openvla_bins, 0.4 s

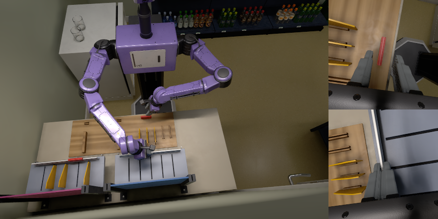R -80 233 998, 41 36 84, 10 89 -44, 3. L -103 10 1176, -43 43 80, -10 -90 42, 37. Base. Camera 1205, 1 -43 -90

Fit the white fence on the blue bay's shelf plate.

128 128 129 128 128 128 49 128 128 128 128 128 128 100 128 128 128
